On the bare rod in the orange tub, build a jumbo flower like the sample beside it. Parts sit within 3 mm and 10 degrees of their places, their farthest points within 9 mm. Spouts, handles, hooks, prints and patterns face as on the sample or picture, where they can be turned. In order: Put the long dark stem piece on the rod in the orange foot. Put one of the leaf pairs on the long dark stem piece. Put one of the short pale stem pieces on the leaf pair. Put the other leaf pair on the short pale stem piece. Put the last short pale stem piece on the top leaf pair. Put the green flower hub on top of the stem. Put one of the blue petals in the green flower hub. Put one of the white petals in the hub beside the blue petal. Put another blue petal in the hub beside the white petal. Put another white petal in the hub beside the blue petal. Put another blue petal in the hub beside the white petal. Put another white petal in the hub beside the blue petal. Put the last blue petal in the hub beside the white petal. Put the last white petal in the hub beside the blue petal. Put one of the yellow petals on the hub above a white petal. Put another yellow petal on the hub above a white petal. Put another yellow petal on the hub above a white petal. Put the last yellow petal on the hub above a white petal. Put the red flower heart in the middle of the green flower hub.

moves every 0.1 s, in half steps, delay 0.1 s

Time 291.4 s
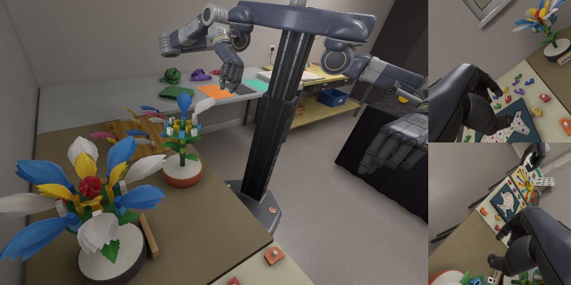C535 R516561424486597480568494427014t515526625i515568625m507543574r490540566l478539559e452546501 L586565332469594483581535546019t515477625i515429626m507456575r490460566l479461559e674544406

hold
hold
hold
hold
hold
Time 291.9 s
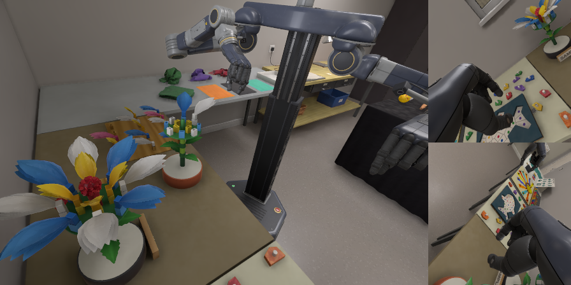C535 R519562424488597480568494427014t515526625i515568625m507543574r490540566l478539559e458547502 L588565332470594483582534546019t515477625i515429626m507456575r490460566l479461559e680544405

hold
hold
hold
hold
R495484505500510500500 L497498504
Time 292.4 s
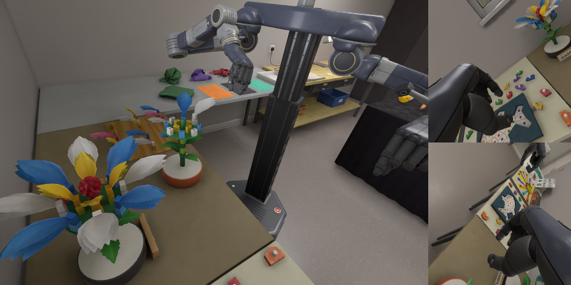C535 R521561424487597480568494427014t515526625i515568625m507543574r490540566l478539559e458546501 L591565332470594483582535546019t515477625i515429626m507456575r490460566l479461559e680544405

R495470507500520500500
R490468513500528500500
R481474517500534502500
R468484523500536502500
R459492526500538500500
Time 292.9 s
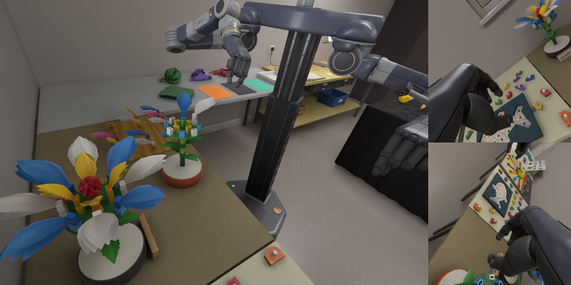C535 R518555426483597483552494415014t515526625i515568625m507543574r490540566l478539559e457539501 L591565332470594483582535546019t515477625i515429626m507456575r490460566l479461559e680544405

R455500529500538500500e499482542
R453506531502538502500e499484544
R452510533502536500500e503492547
R450512535500536500500
R448516534500538502500
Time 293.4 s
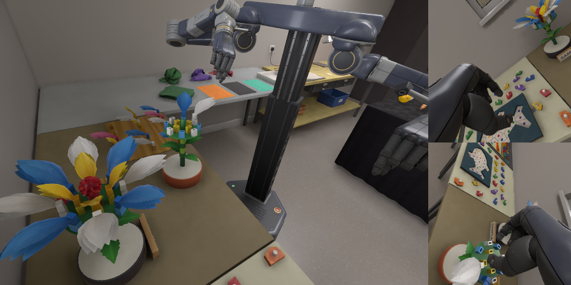C535 R505556434478597491519495402014t515526625i515568625m507543574r490540566l478539559e457535513 L590565332470594483582535546019t515477625i515429626m507456575r490460566l479461559e680544405

R446520536502538502500
R444522536502536500500
R444522536500536500500
R443522538500538502500e515506549
R443522538502538502500e513504545
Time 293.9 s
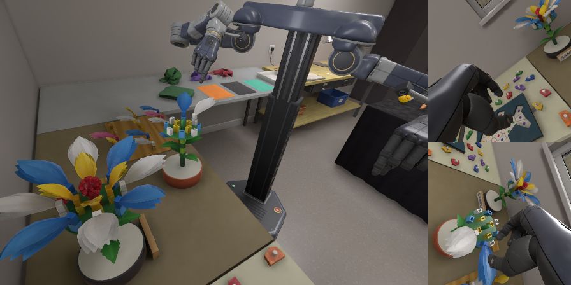C535 R490561443476597500483495402014t515526625i515568625m507543574r490540566l478539559e460539527 L590565332470594483582535546019t515477625i515429626m507456575r490460566l479461559e680544405

R443522538502538500500e514508541
R444522536502536500500e514510537
R445522538502536500500e517506535
R447522540500538500500
R449522543500538502500
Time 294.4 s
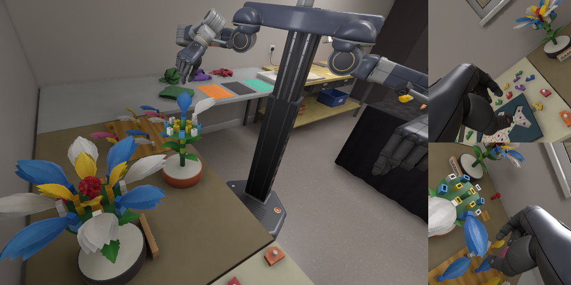C535 R474568453477597510450497414014t515526625i515568625m507543574r490540566l478539559e465541539 L590565332470594483582535546019t515477625i515429626m507456575r490460566l479461559e680544405

R451522543502538502500
R453522543502536500500
R452522545502536500500e515504523
R454522547502538500500e514502527
R456522550500538500500e517506523
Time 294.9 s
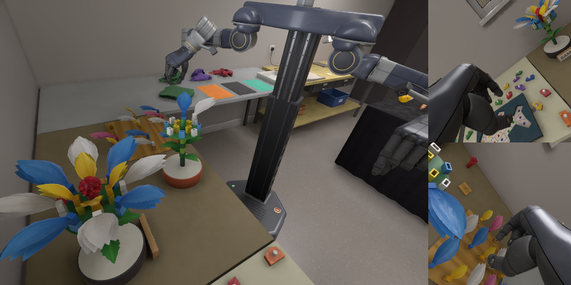C535 R461574465482597518422497437014t515526625i515568625m507543574r490540566l478539559e470544547 L590565332470594483582535546019t515477625i515429626m507456575r490460566l479461559e680544405

R460522550500536500500
R461522553502536500500
R461522555502538500500
R463522555502538500500
R467522557502536500500e517506519
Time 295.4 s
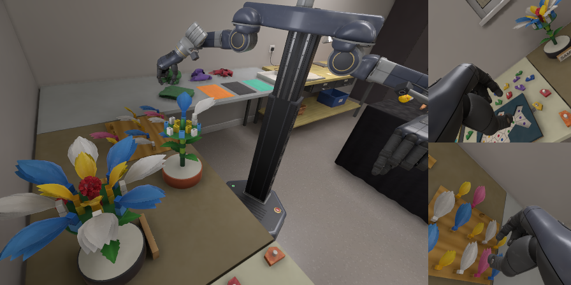C535 R449581480490597524405498469014t515526625i515568625m507543574r490540566l478539559e475547553 L590565332470594483582535546019t515477625i515429626m507456575r490460566l479461559e680544405

R468522560500536500500e520504517
R468522560500538500500e518508517
R470522562500538500500e518510515
R472524562502536500500
R472522562502536500500
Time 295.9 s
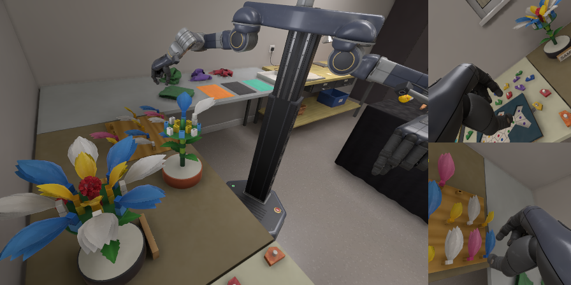C535 R441587496500597526400498504014t515526625i515568625m507543574r490540566l478539559e480550559 L590565332470594483582535546019t515477625i515429626m507456575r490460566l479461559e680544405

R472522562500538500500
R470522562500538500500
R470524562500536500500e511506508
R472526562502536500500
R472532562502538500500
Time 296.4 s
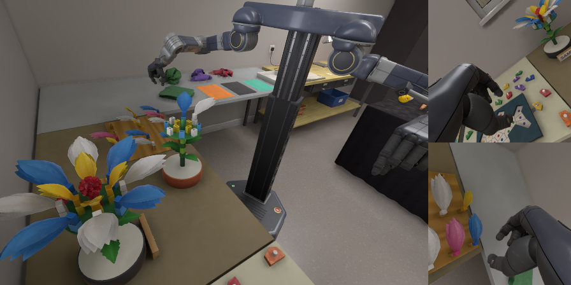C535 R433594513509596525408499539014t515526625i515568625m507543574r490540566l478539559e485553561 L590565332470594483582535546019t515477625i515429626m507456575r490460566l479461559e680544405

R472538560500538498500
R474546561500536498500
R475554559500536500500e503520494
R475570555500536502500e502524490
R478582549500534500500e501532484
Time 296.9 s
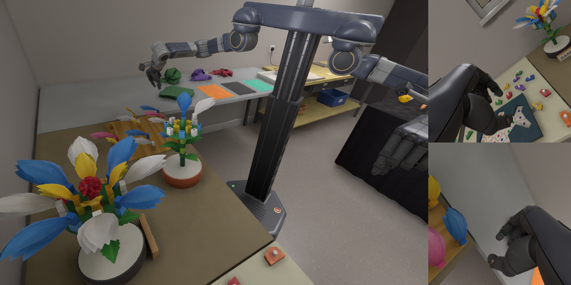C535 R426606529519596520427500569014t515526625i515568625m507543574r490540566l478539559e486558561 L590565332470594483582535546019t515477625i515429626m507456575r490460566l479461559e680544405

R484594538500528500500e499540478
R490598527502522500500e500540476
R496584514502512500500e500534476
R499562504500506502500e501526482
R502532500
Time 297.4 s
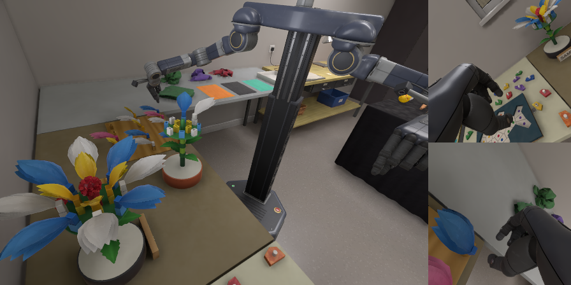C535 R421630538524596516446500584014t515526625i515568625m507543574r490540566l478539559e486568555 L590565332470594483582535546019t515477625i515429626m507456575r490460566l479461559e680544405

hold
R502498502
hold
hold
hold
R502500500
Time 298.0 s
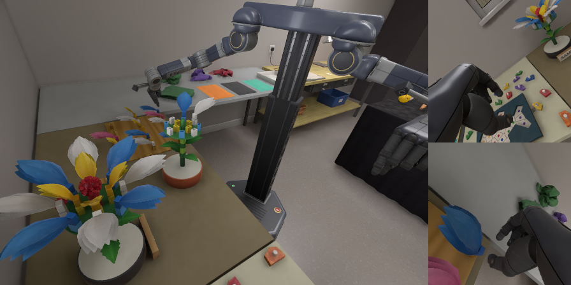C535 R421634538523596515447500585014t515526625i515568625m507543574r490540566l478539559e486570554 L590565332470594483582535546019t515477625i515429626m507456575r490460566l479461559e680544405

hold
hold
R502498500
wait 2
R504522499
R507544497t501505500i500496500
R506550499t500506500
R504544501i500496500
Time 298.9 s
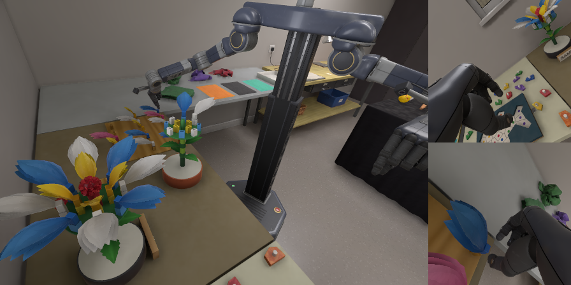C535 R422639537523596515447500585013t515527625i515567625m507543574r490540566l478539559e487572553 L590565332470594483582535546019t515477625i515429626m507456575r490460566l479461559e680544405

R502526502t500505500i500495500
Rt500505500
R502500500t500505500i500495500
Rt500502499i500498499
Rt501506498i501493498m500500499r500500499l501500499
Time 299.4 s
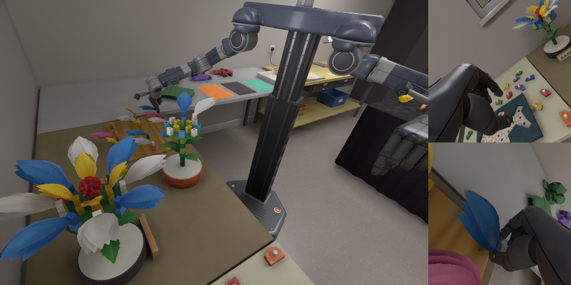C535 R422646537523596515447500585004t515534625i515562626m507543574r490540566l478539559e487575551 L590565332470594483582535546019t515477625i515429626m507456575r490460566l479461559e680544405

Rt502510496i502489496m500500497r500500497l501500497
R500496502t502511496
R500478502t501511497m500500497r500500497l501500497e495486507
R500458500t501510497m500500497r500500497l501501497
R502444500500494500500i501491498m500500497r500500497
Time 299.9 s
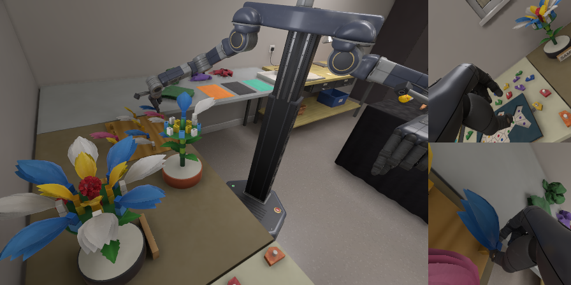C535 R422644537523596515447500585002t515535624i516560625m507544571r490540563l479539556e487573552 L590565332470594483582535546019t515477625i515429626m507456575r490460566l479461559e680544405

R505438497500486500500t501509498m500500497r500500497l500500498
R510430487500476500500m500500497r500500497l500500498
R518422477500466500500m500500497l500500498e511464534
R524424463500462500500i501492497m500500497r500501498l500501498e509462532
R530428454500462500500m500500497e508468526
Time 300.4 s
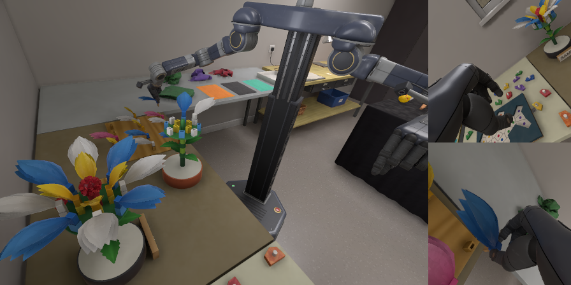C535 R424626534520596519432499574001t515535625i516560626m507544566r490540559l479540553e489566559 L590565332470594483582535546019t515477625i515429626m507456575r490460566l479461559e680544405

R533432446498464500500e503472519
R535434443498464500500t500508497m500501498r499501499l500501499e500472514
R538438439500462502500e495474507
R541440436500462502500e489476502
R541442434498464500500t501508498r500501499e483478495
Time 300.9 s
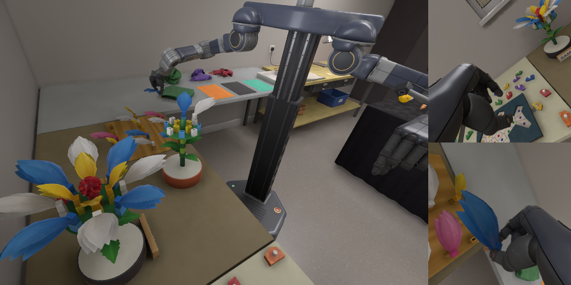C535 R433607519510596525411498545002t515536624i516560625m507545563r490541557l478541551e490558564 L590565332470594483582535546019t515477625i515429626m507456575r490460566l479461559e680544405

R541442432498464500500e477478490
R543444432500464500500e472478485
R543444432500462500500e469478481
R543442432498462500500e467478479
R543442434498464500500e461460476
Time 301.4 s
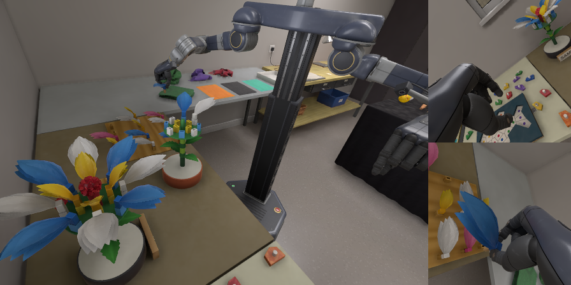C535 R444591500500596526401498511002t515535624i516560625m507545563r490542556l478541551e483552561 L590565332470594483582535546019t515477625i515429626m507456575r490460566l479461559e680544405

R541442434498464500500e457420475
R541442432498462500500e460412471
R543444432498462500500e465414464 Le500502500
R543446432498464500500e468434457
R543448432498464500500e471450455
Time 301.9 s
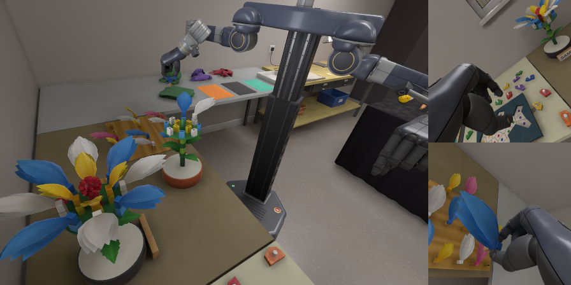C535 R455576480491597524403497475002t515536624i516560625m507545563r490542556l478541551e473533553 L590565332470594483582535546019t515477625i515429626m507456575r490460566l479461559e680545405

R543452430498462500500e477442454
R543456430498462500500e480448450
R546460428498464500500e475468443
R546466426496464499500e472494433
R546472426498462500500e471508429
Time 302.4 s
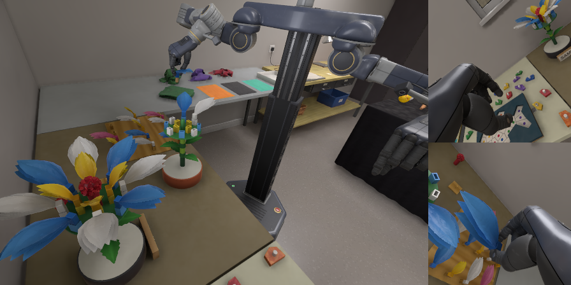C535 R467563460483597518418497443002t515536624i516560625m507545563r490542556l478541551e465519538 L590565332470594483582535546019t515477625i515429626m507456575r490460566l479461559e680545405

R546480426498462500500e473516425
R544484428498464500500e478520422
R538490439498472500500e482518436
R532498452498478500500
R532504452498476500500
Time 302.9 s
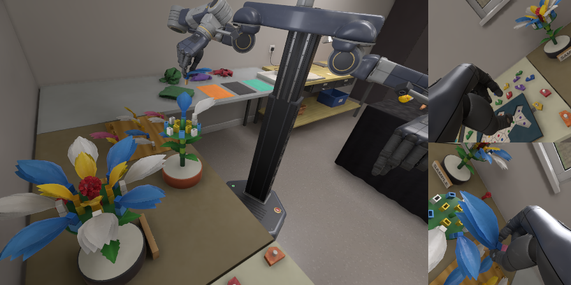C535 R478558439478597511441496419002t515536624i516560625m507545563r490542556l478541551e459522518 L590565332470594483582535546019t515477625i515429626m507456575r490460566l479461559e680545405

R533508446498470500500
R533516443498466500500
R533526444498464498500e497522467
R530538454498464498500e497528483
R524550463498462500500
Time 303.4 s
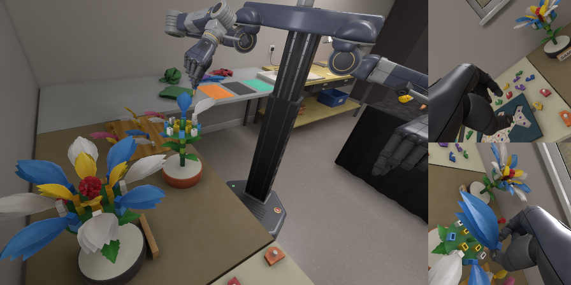C535 R487561423477597504467496406002t515536624i516560625m507545563r490542556l478541551e457526506 L590565332470594483582535546019t515477625i515429626m507456575r490460566l479461559e680545405

R518562475496462499500
R512570486496464499500
R507566495498470500500
R502552500498478498500e504534525
R499528504498488498500
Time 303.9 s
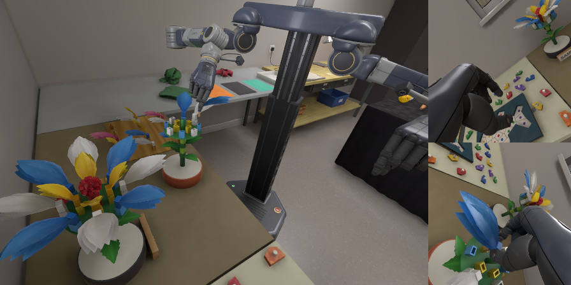C535 R491578416477597495500495400002t515536624i516560625m507545563r490542556l478541551e457540509 L590565332470594483582535546019t515477625i515429626m507456575r490460566l479461559e680545405

R499508504
hold
hold
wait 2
R499500504
R497500506t502508498i501493498r500501499
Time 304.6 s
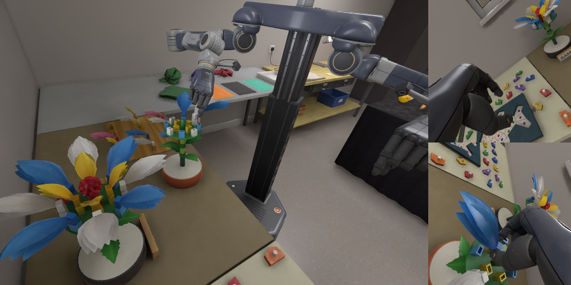C535 R492582416479597493505494400002t515536624i516560625m507545563r490542556l478541551e458542511 L590565332470594483582535546019t515477625i515429626m507456575r490460566l479461559e680545405

hold
hold
R502498502
hold
R502502502
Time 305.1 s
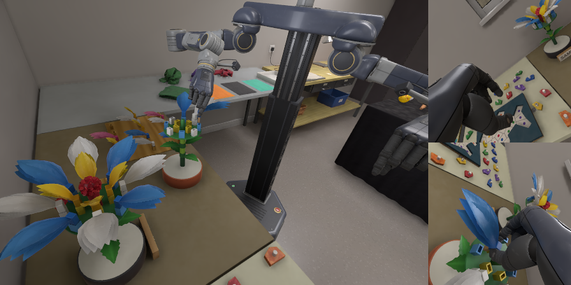C535 R491582416479597493505494400002t516536624i516560625m507545563r490543556l478541551e458542512 L590565332470594483582535546019t515477625i515429626m507456575r490460566l479461559e680545405

R499508504498496500500
R499512504
R499512504
R502512502502500502500
R504512501503500505500
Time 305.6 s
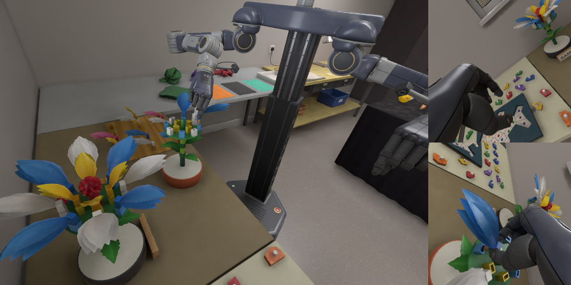C535 R491585416479597492507494400002t516536624i516560625m507545563r490543556l478541551e458544513 L590565332470594483582535546019t515477625i515429626m507456575r490460566l479461559e680545405

R506514499505502507500
R504514499505502509500
R504512501505502507500
hold
R500502502
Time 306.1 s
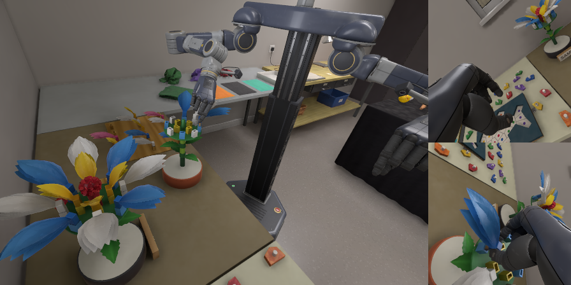C535 R492588416473596497506498400002t516536624i516560625m507545563r490543556l478541551e458544508 L590565332470594483582535546019t515477625i515429626m507456575r490460566l479461559e680545405

hold
hold
R499508504t501511496i502488496
R499516504t501513495i502487495
R499520504500498500500t501514495i502486495
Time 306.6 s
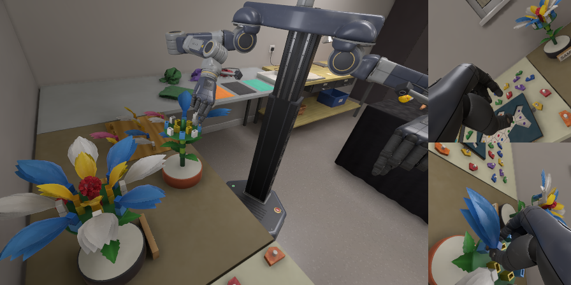C535 R492589416473596497505498400001t516536624i516560625m507545563r490543556l478541551e458544507 L590565332470594483582535546019t515477625i515429626m507456575r490460566l479461559e680545405

R497520504
R497514504
hold
R498504502
R498500500t501510497i501490497
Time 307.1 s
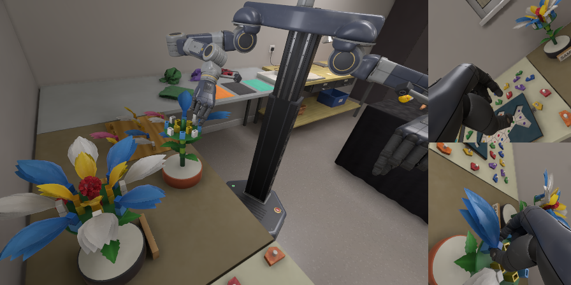C535 R492591416473596496506498400000t515537624i516559625m507545563r490543556l478541551e458546508 L591565332470594483582535546019t515477625i515429626m507456575r490460566l479461559e680545405

R498498502t500503499i500497499
Rt500499500i500501500
Rt500498500i500502500
Rt500497500i500503500
Ri500503500
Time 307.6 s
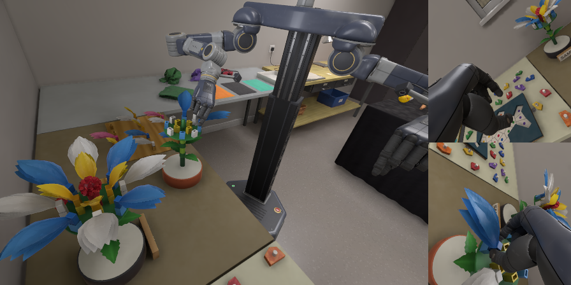C535 R492591416473596497506498400004t515534624i516562625m507545563r490543556l478541551e458546508 L590565332470594483582535546019t515477625i515429626m507456575r490460566l479461559e680545405

hold
Rt500497500i499500500m500500502r500499502l500499502
R500496502t500497500i499500500m500499506r500498506l500498505
R494478501r500499504l500499504
R488462502t500498500m500498505r500498504l501498503e495470503
R491472503m499498504r500499505l501499504
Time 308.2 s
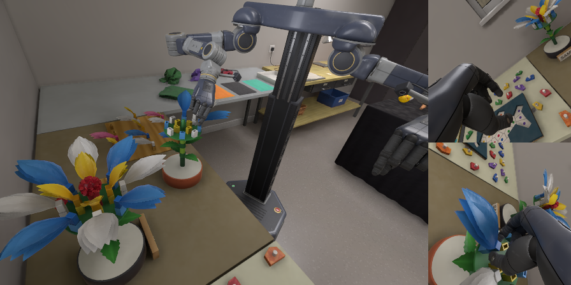C535 R491589416473596497506498400009t515530624i515564625m507544568r490541560l478540555e458545508 L590565332470594483582535546019t515477625i515429626m507456575r490460566l479461559e680545405

Rm499499504
Ri500501500r500501503l500501503
Rr500500502l500500501
Rm500501501r500500501l500500501
Rm500501501
R500496502i500499500m500501501
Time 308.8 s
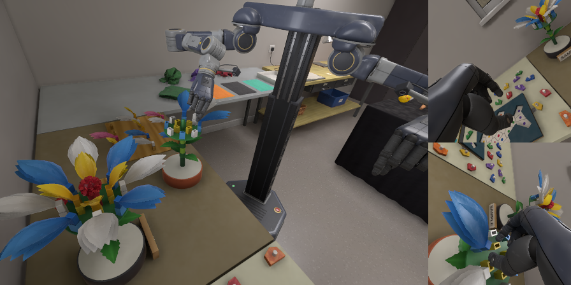C535 R490586416473596497506498400010t515529624i515565625m506542573r490540566l479539559e457541508 L590565332470594483582535546019t515477625i515429626m507456575r490460566l479461559e680545405

R500488502m500501502
R500476502500502500500t500497500i500502500
R500462502500510500500
R497448504500518500500
R495436505500526500500
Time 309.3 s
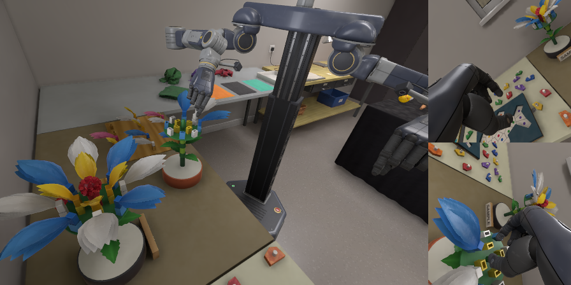C535 R490579416473596498501498400013t515527624i515567625m506544575r490540566l479539559e457539507 L590565332470594483582535546019t515477625i515429626m507456575r490460566l479461559e680545405

R488438514500534500500e499452482
R473450528500536500500e502456498
R459466542502536500500e501470520
R449478553502538500500e501482533
R449486553500536500500e502488537
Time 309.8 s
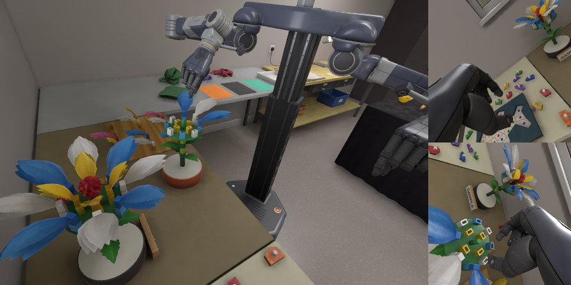C535 R483566422474596507469499405014t515526624i515567625m506544575r490540566l479539559e457529506 L590565332470594483582535546019t515477625i515429626m507456575r490460566l479461559e680545405

R454494547500528500500e502496541
R457500544500524500500e504502537
R455504543500526500500e504504539
R450510549502530500500e506502537
R445516556502536500500e508504542
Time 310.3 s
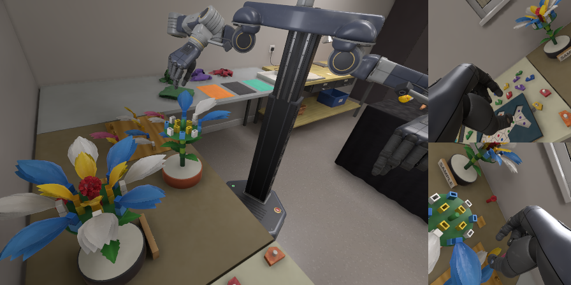C535 R470566435477596514444499417014t515526624i515567625m506544575r490540566l479539559e458528518 L590565332470594483582535546019t515477625i515429626m507456575r490460566l479461559e680545405

R442522560500538500500e509512548
R442528558500538500500e510512540
R445536556500538502500
R447542554500536502500 L500500502
R447544552502536500500
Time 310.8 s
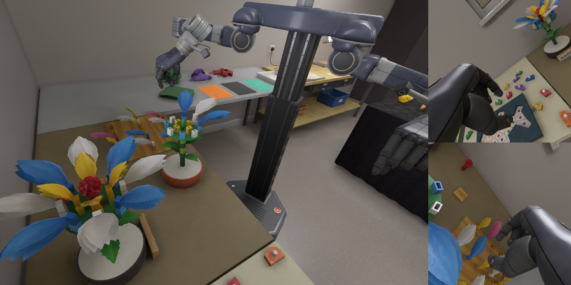C535 R455574451483596521418499442014t515526624i515567625m506544575r490540566l479539559e461531530 L590565332470594483582535546019t515477625i515429626m507456575r490460566l479461559e680545405

R447548552502538500500e508520524 Le498498498
R449552553500538500500e510520526
R449554553500538500500e509524518
R451556551500538500500e508528513
R451556551500536500500e509530509
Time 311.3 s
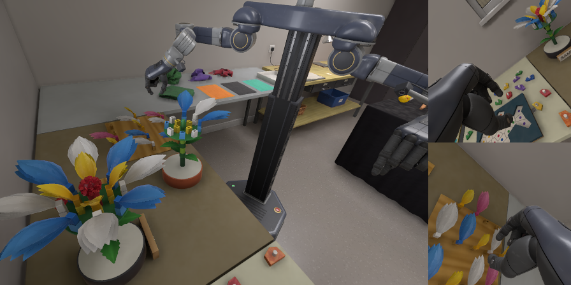C535 R441588465493596526403500475014t515526624i515567625m506544575r490540566l479539559e464538537 L590565332470594483582535546019t515477625i515429626m507456575r490460566l479461559e680545405

R449556551500536502500e509530509
R449558551500538502500e507532505
R450558549500538500500e506530503
R450556549500536500500e505530497
R451556551502536500500e503528494
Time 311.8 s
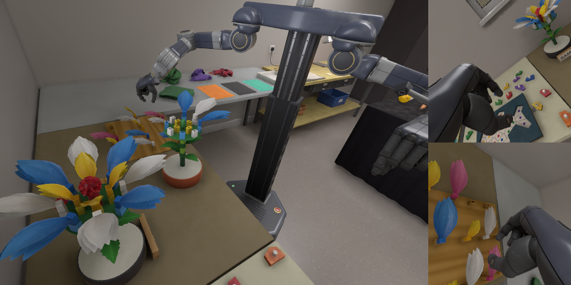C535 R427604479503596527401500511014t515526624i515567625m506544575r490540566l479539559e466546540 L590565332470594483582535546019t515477625i515429626m507456575r490460566l479461559e680545405

R451556551502538500500e502528490
R454556549500538502500e502528488
R456554548500538502500
R459550544500536500500
R461546540500536500500
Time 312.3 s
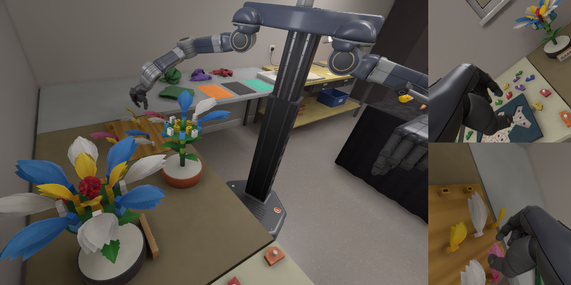C535 R414620492513596525411500545014t515526624i515567625m506544575r490540566l479539559e467554538 L590565332470594483582535546019t515477625i515429626m507456575r490460566l479461559e680545405

R464544537500538502500
R468540533500538502500
R473536528500536500500
R480528523500536500500e487508453
R487522516500534500500
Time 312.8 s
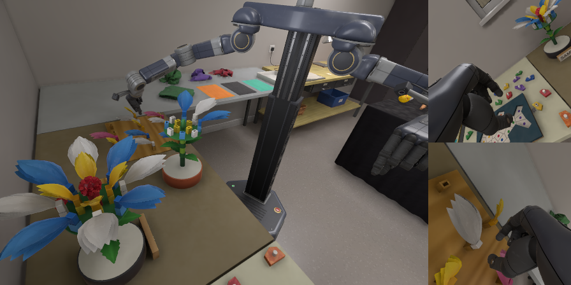C535 R405632501521596519432500574014t515526624i515567625m506544575r490540566l479539559e466561529 L590565332470594483582535546019t515477625i515429626m507456575r490460566l479461559e680545405

R493512509500528502500
R499506504500518502500
hold
hold
hold
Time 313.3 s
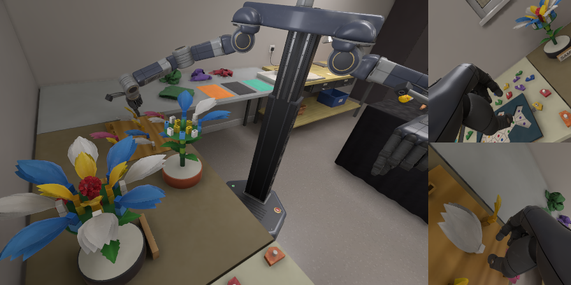C535 R404634502523596514447500585014t515526624i515567625m506544575r490540566l479539559e464562521 L590565332470594483582535546019t515477625i515429626m507456575r490460566l479461559e680545405

hold
R502498500
R502498498
hold
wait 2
R502522502
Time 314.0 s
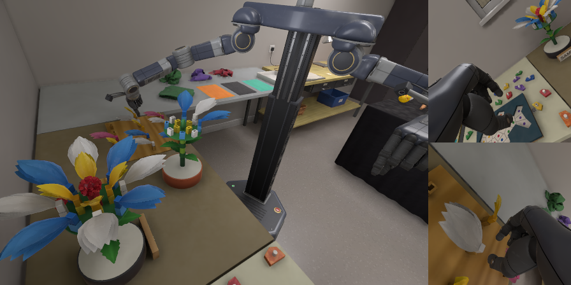C535 R404634502523596515446500584014t515526624i515567625m506544575r490540566l479539559e464562521 L590565332470594483582535546019t515477625i515429626m507456575r490460566l479461559e680545405

R502546502t501504500i500497500
R502552502i500496500
R500544502t500504500i500496500
R502526500t500504500i500495500
R502508500500500500500i500495500
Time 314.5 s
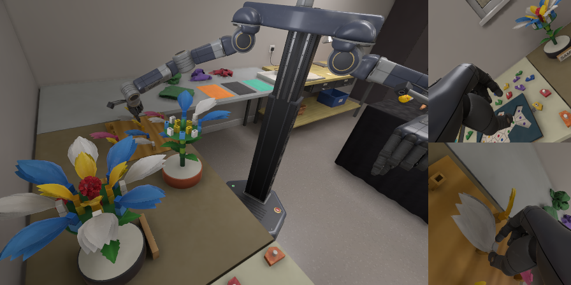C535 R404645502523596515446500584009t515530624i515564625m506544575r490540566l479539559e465566517 L590565332470594483582535546019t515477625i515429626m507456575r490460566l479461559e680545405

Rt500503500i500495500
R502498502t500503500i500499500
Rt500502499i501496498m500500499
Rt500506498i501492497m500500497r500500498l500501498
R502496500t501510497i502489496r500500497l501500497
